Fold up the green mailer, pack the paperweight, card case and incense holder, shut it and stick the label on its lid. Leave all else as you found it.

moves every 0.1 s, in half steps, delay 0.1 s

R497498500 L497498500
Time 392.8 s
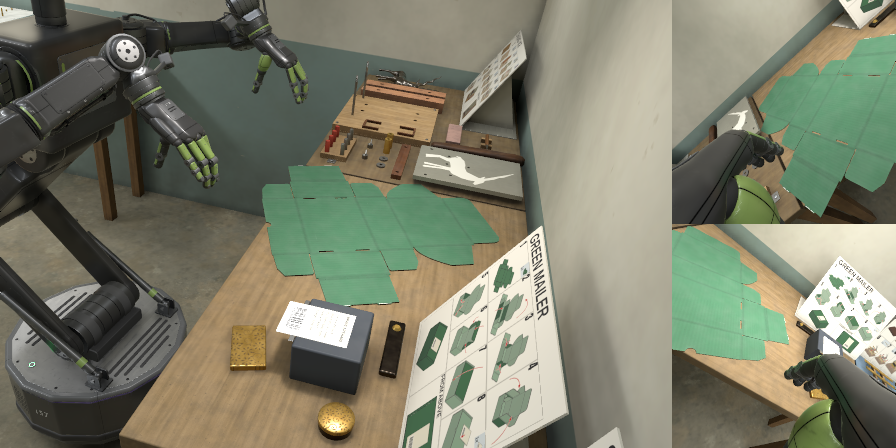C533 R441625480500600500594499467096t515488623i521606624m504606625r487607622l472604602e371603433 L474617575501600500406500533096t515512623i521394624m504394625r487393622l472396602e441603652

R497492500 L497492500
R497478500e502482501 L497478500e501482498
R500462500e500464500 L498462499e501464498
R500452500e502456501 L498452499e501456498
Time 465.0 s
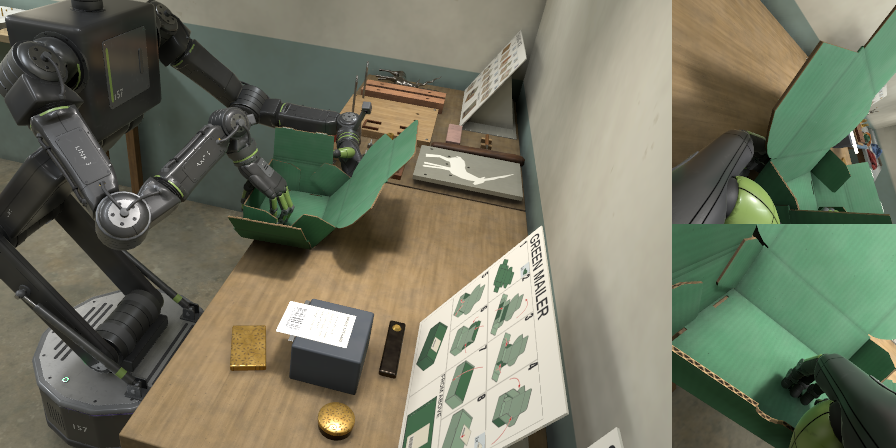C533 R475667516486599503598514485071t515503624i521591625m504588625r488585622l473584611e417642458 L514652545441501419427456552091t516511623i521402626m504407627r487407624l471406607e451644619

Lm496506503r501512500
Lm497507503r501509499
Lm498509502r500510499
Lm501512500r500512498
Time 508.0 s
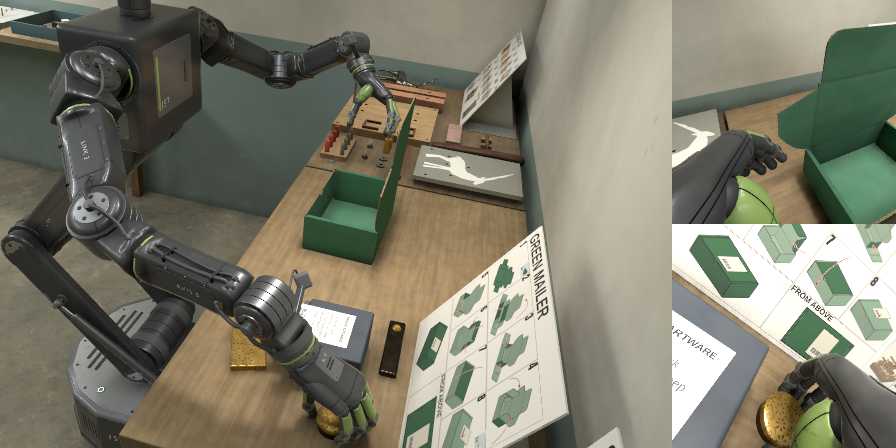C533 R515668380502600500596498474052t515513624i521581625m504580625r488568622l472561609e425619422 L531629566479582447407500537080t515501624i521406625m504406625r488406622l473404607e470627648

Rr500501500l500495500
Rt500507500l500495500
Ri500498500m500499500r500506500l499505501
Rt501516498i500493500m500496500l500520500
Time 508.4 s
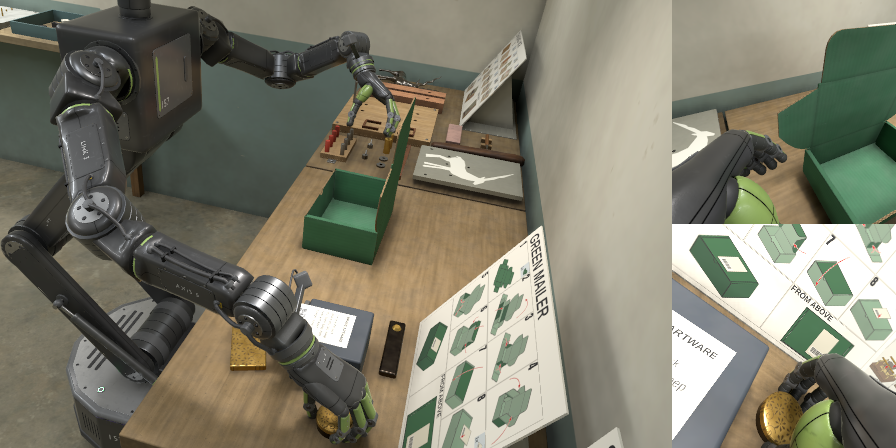C533 R515668380502600500596498474051t515515625i521581625m504580625r488571622l472557609e425619422 L531629566479582447407500537080t515501624i521406625m504406625r488406622l473404607e470627648

Rt502525495i500488499m500494499
Rt502528493i500488498m500493498r500500499l501512499
Rt502528493i499485498m501491498r500496499l501503500
Rr500497500l500498500
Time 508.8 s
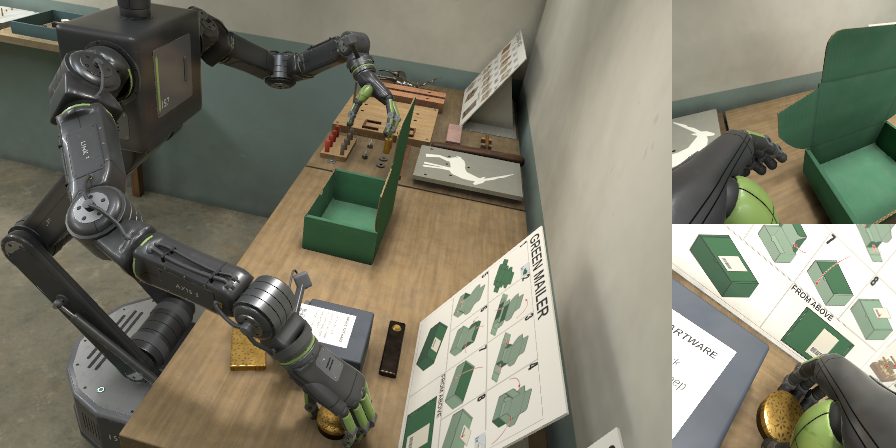C533 R515669380502600500596498474045t515518624i521579625m504578625r488574621l473577609e425619422 L531629566479582447407500537080t515501624i521406625m504406625r488406622l473404607e470627647

Rm501490498r500498500
Rr500498500
R500496500
R499466502
R498430503
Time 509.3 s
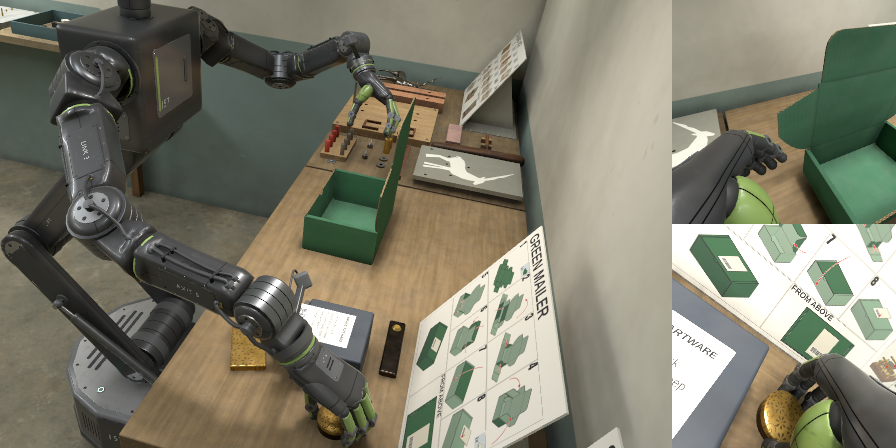C533 R515667381501600500597499474045t515518624i521579626m504578625r488571621l472574609e425618422 L532629566479582447407500537080t515501624i521406625m504406625r488406622l473404607e470627648

R497400515e485462479
R494392532
R493408554
R493434574
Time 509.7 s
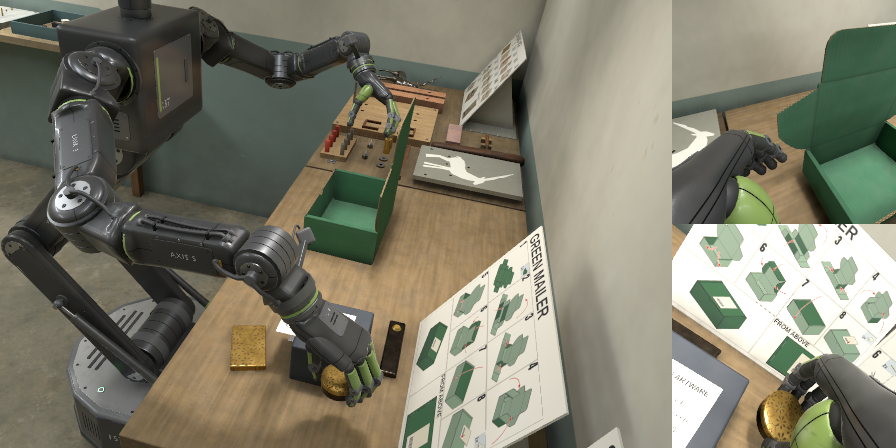C533 R515649385503600499596497473045t515518624i521579626m504578625r488571621l472574609e421612418 L531629566479582447407500537080t515501624i521406625m504406625r488406622l473404607e470627648

R491460593
R489476603
R488482608
R488480611502500501500
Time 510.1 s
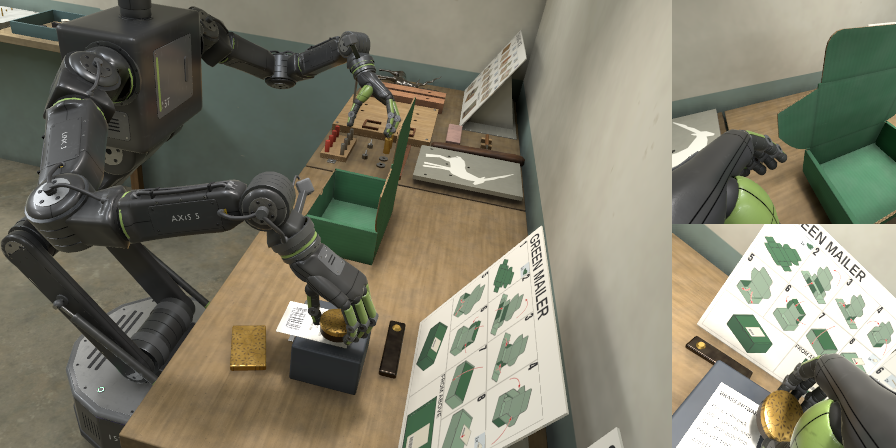C533 R513641405503600499596497473045t515518624i521579626m504578625r488571621l472574609e415611416 L532629566479582447407500537080t515501624i521406625m504406625r488406622l473404607e470627648

R488480611
R490482609
R488482608
R490480609e530502510
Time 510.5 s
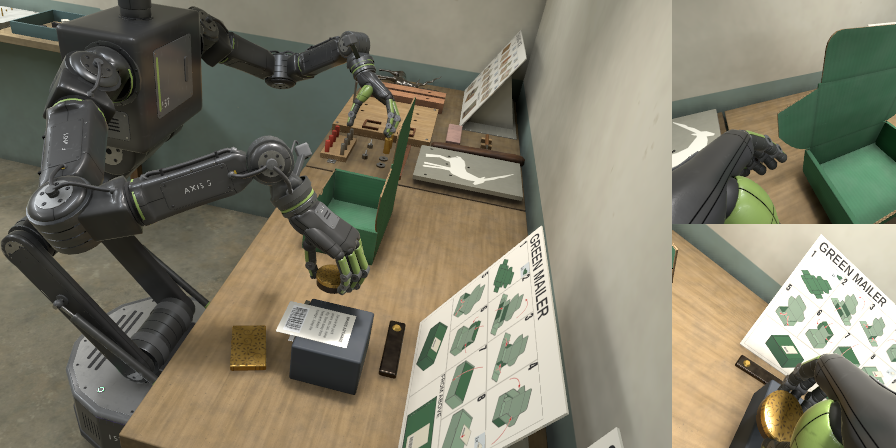C533 R511638432503600499596497473045t515518624i521579626m504578625r488571621l472574609e416613417 L532629566479582447407500537080t515501624i521406625m504406625r488406622l473404607e470627648

R488480608
R491480607
R501486607
R514490607
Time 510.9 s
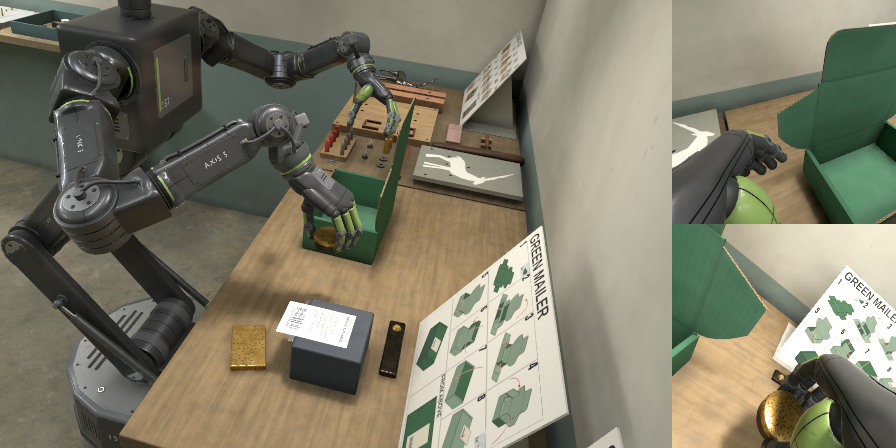C533 R510635456503600499596497473045t515518624i521579626m504578625r488571621l472574609e426615421 L531629566479582447407500537080t515501624i521406625m504406625r488406622l473404607e470626648

R522494605499500502500
R525492605
R526494606
R528494605e574500564
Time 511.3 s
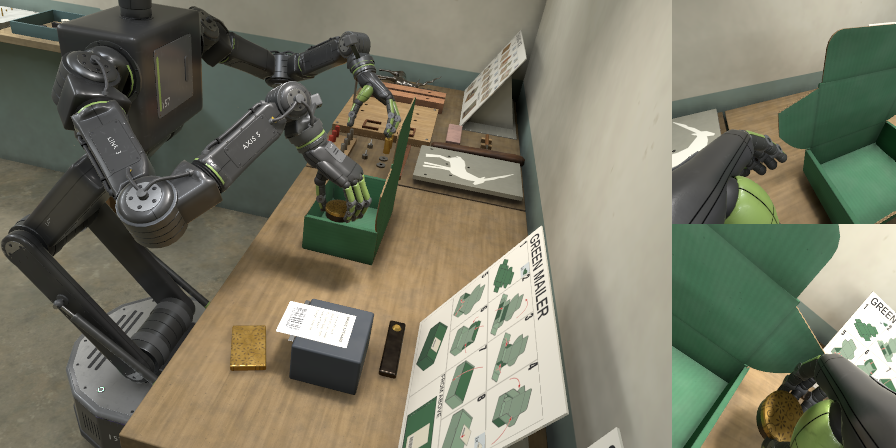C533 R515634476502600499596498473045t515518624i521579626m504578625r488571621l472574609e440617430 L532629566479582447407500537080t515501624i521406625m504406625r488406622l473404607e470626648

R526494603e569496568
R526494603e564496575
R526494603e560496581
R526494603e554492582
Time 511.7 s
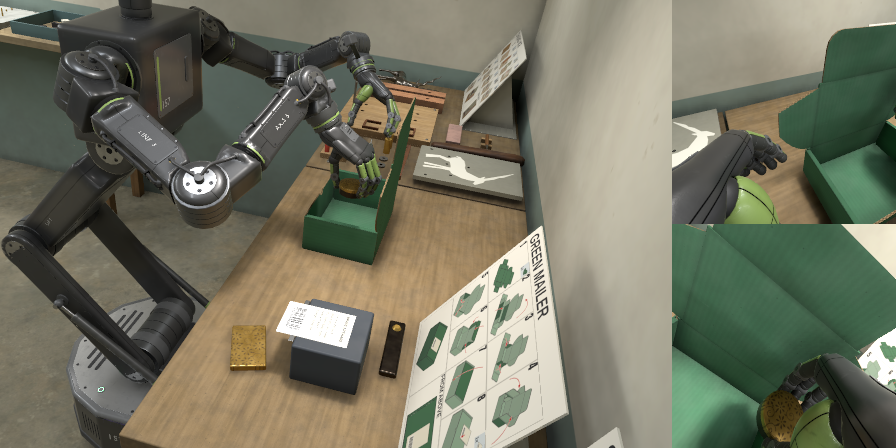C533 R522634502502600499596498473045t515518624i521579626m504578625r488571621l472574609e458616450 L532629566479582447407500537080t515501624i521406625m504406625r488406622l473404607e470626648

R526496603e549486583
R524496602e544466575
R520506591e535456560
R516524573e524472552
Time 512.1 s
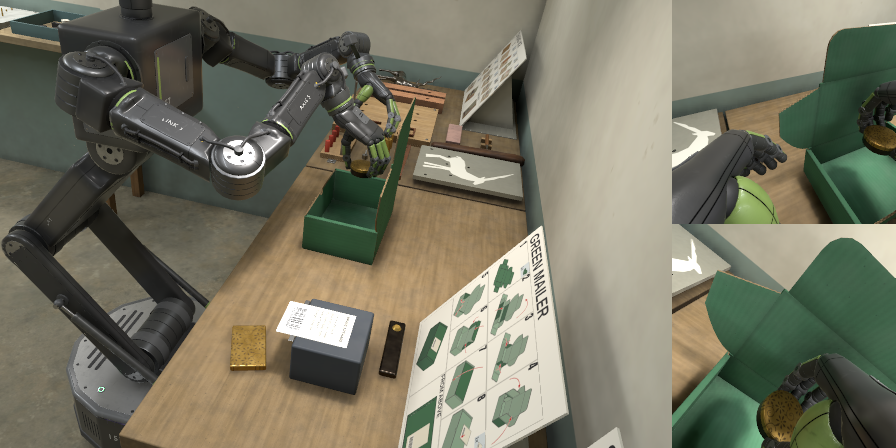C533 R528635525502600498596498473045t515518624i521579626m504578625r488571621l472574609e468610467 L532629567479582447407500537080t515501624i521406625m504406625r488406622l473404607e470627648

R511548545503500500500t501526494i500484497r500499500
R505570521
R499582504
R497584498
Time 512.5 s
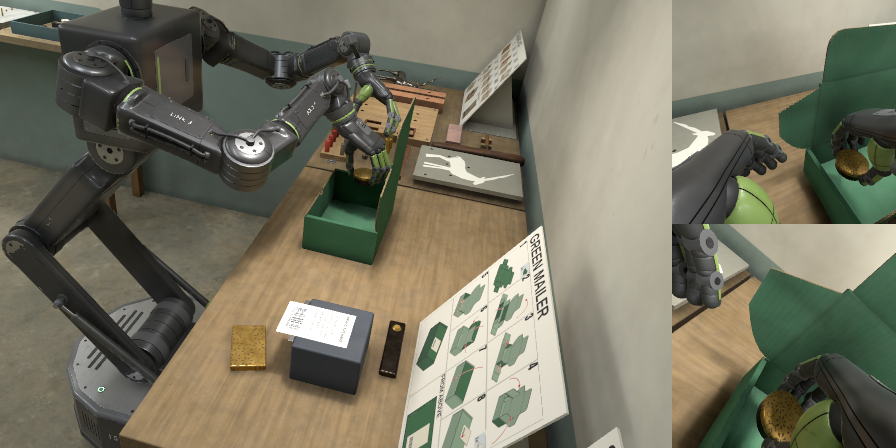C533 R530647531502600499596498473045t515518624i522578626m504578625r488570621l472574609e469613472 L532629566479582447407500537080t515501624i521406625m504406625r488406622l473404607e470627648

R495580496
R497570498e489530502
R497550500
R498530499
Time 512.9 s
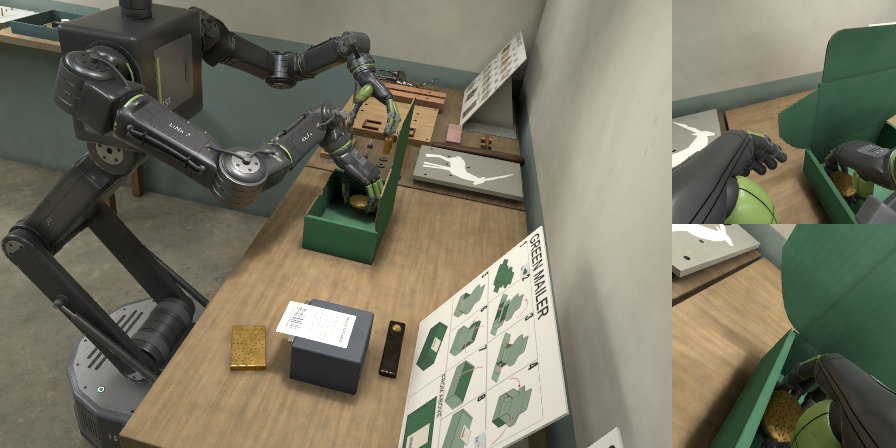C533 R530666531502600499596498473045t515518624i522578626m504578625r488570621l472574609e465623472 L532629566479582447407500537080t515501624i521406625m504406625r488406622l473404607e470626648

R496514499
hold
hold
R498496499
hold
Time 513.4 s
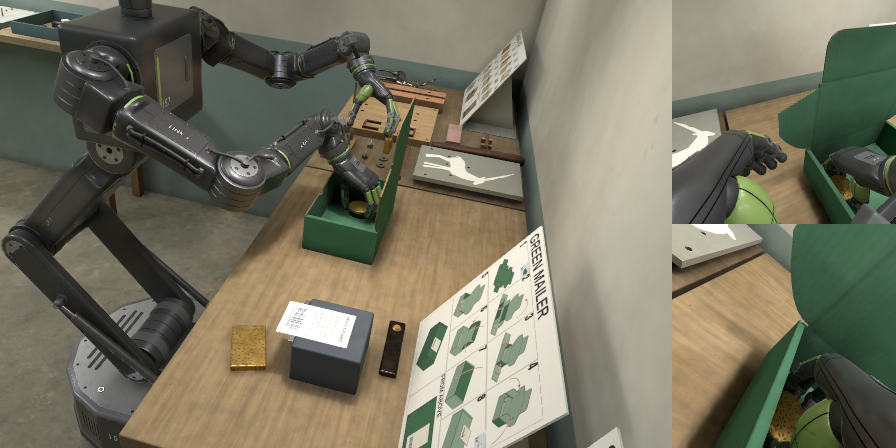C533 R530668531502600499596498473045t515518624i522578625m504578625r488570621l472574609e465624472 L532629566479582447407500537080t515501624i521406625m504406625r488406622l473404607e470626648

hold
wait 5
Rt502525494i498486497
Rt501512498i499493499m500495499
Rt500499500i501500500m500501500r500501500
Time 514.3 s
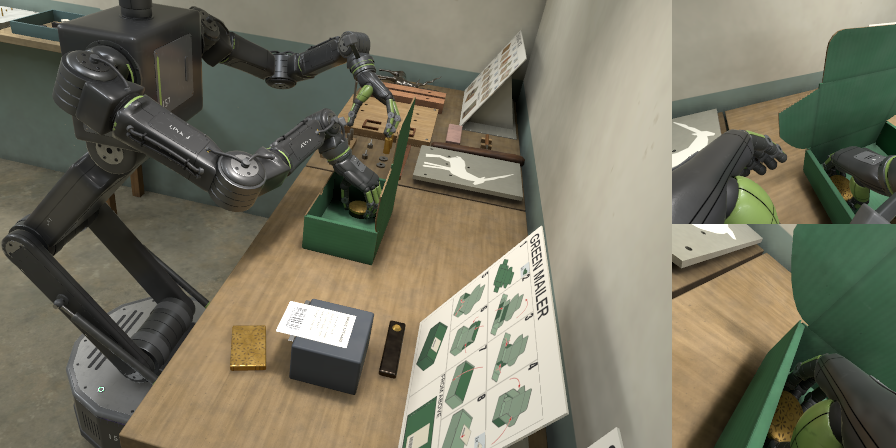C533 R530668531502600499596498473045t515518624i521579625m504578625r488570621l472574609e465624472 L532629566479582447407500537080t515501624i521406625m504406625r488406622l473404607e470626648

Rt500498500i501502500m500502500r500503500l500503500
Rt500496500i500504500m500504500r500505500l500505500
Rt500488500i499511500m500511500r500516500l500514500
Rt500476499i499518500m500521500r500519501l500522496
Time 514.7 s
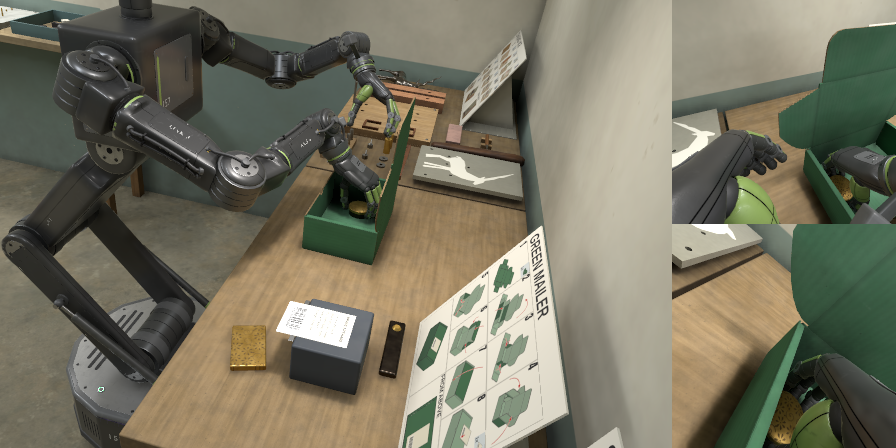C533 R530668531502600499596498473053t515514624i522582625m504582625r487575621l472579609e465624472 L532629566479582447407500537080t515501624i521406625m504406625r488406622l473404607e470626648

Rt500482500m500515500r500517500
Rt500491500r500513500
hold
hold
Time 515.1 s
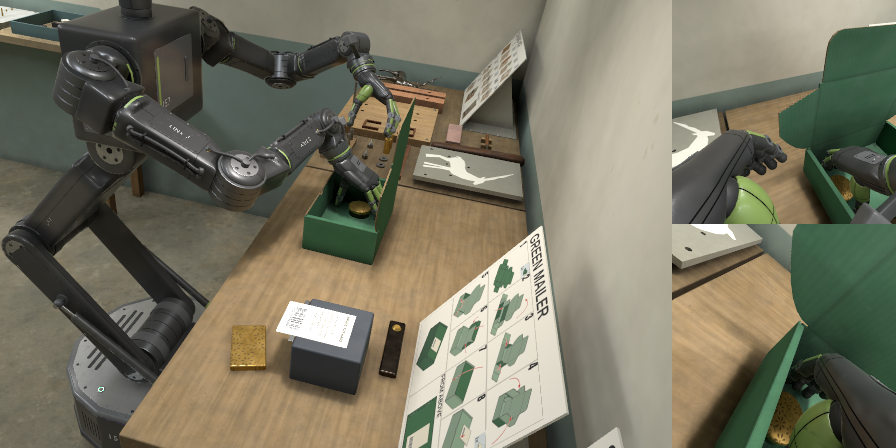C533 R530668531502600499596498473090t515494624i521599625m504599626r487597622l472599605e465624472 L532629566479582447407500537080t515501624i521406625m504406625r488406622l473404607e470626648

hold
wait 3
R497482498
R497456498
R497428498
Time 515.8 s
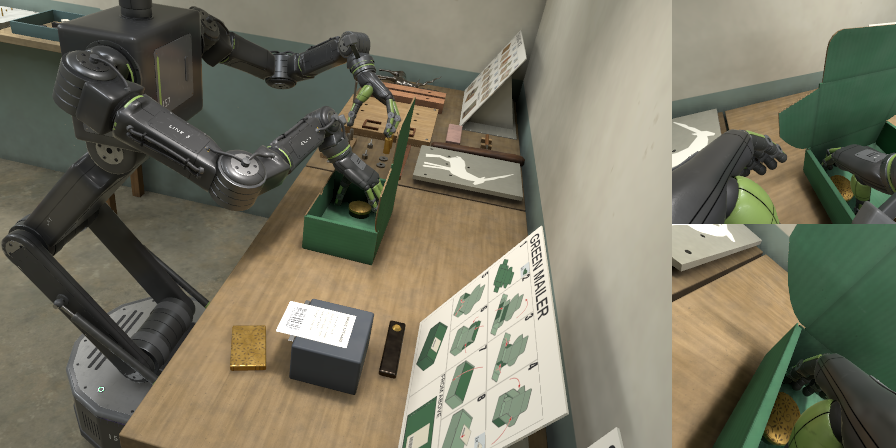C533 R530663531502600499596498473090t515494625i521599625m504599626r487599622l472599605e466622472 L532629566479582447407500537080t515501624i521406625m504406625r488406622l473404607e470626648

R498408499
R493408490
R485422474500498500500e506460475
R469448450499496502500
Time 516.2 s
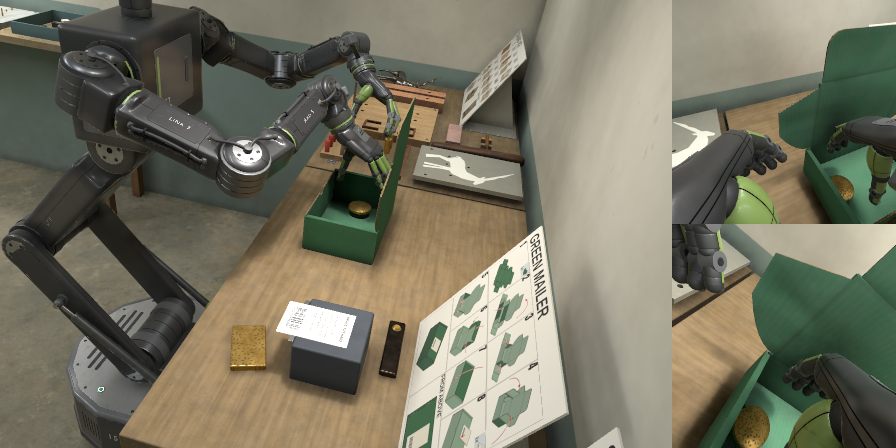C533 R529645529502600499596498474090t515494625i521599625m504599625r487599622l472599605e468614469 L532629567479582446407500537080t515501624i521406625m504406625r488406622l473404607e470627648

R456476425499494502500
R448492412502492501500
R445494410502492501500
R445494410499494502500e445500413
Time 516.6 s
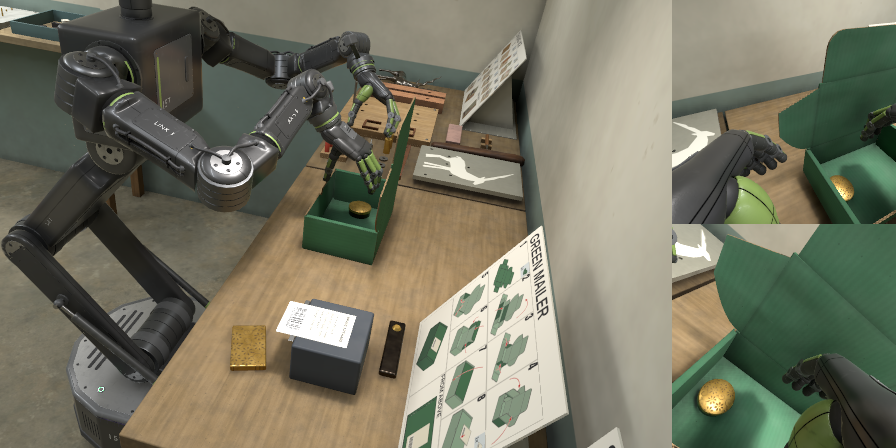C533 R518641511502600500598498479090t515494625i521599625m504599625r487599622l472599605e459615450 L532629566479582447407500537080t515501624i521406625m504406625r488406622l473404607e470627648

R445496413499494502500e438496415
R447496414500492503500e432496420
R446494411500492503500e422494420
R446494411500494503500e416490426
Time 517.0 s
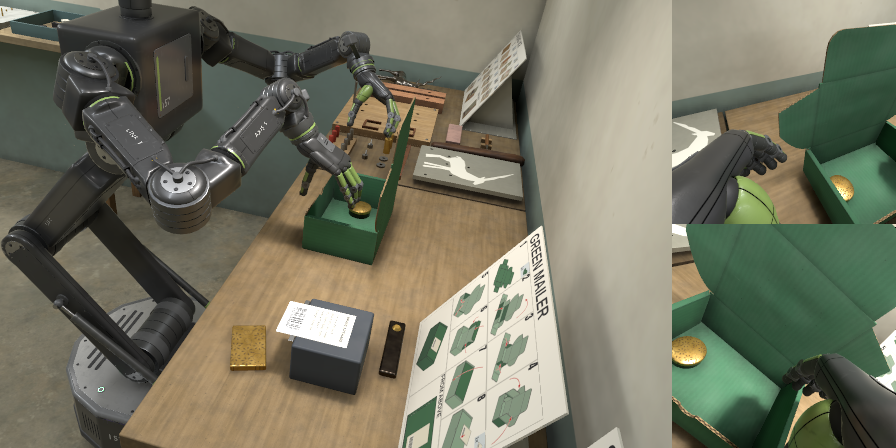C533 R507641492501600500599499484090t515494625i521599625m504599625r487599622l472599605e444614432 L532629566479582446407500537080t515501624i521406625m504406625r488406622l473404607e470627648

R446494411500494500500e410486434
R446494411500492500500e400480437
R445494413500492503500
R448494412500494503500
